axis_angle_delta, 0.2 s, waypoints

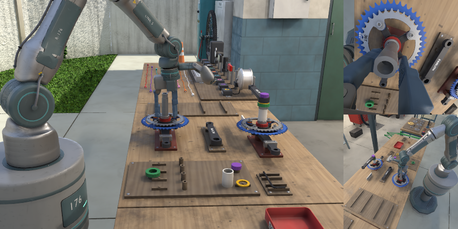R 355 397 92, 6 2 -100, 95 30 7, 45. Base. Camera 680 -838 513, -24 92 -32, 97 26 0

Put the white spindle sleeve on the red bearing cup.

position: 2.9 -5.3 -0.3; rotation: -0.10 0.99 -0.02 0.6
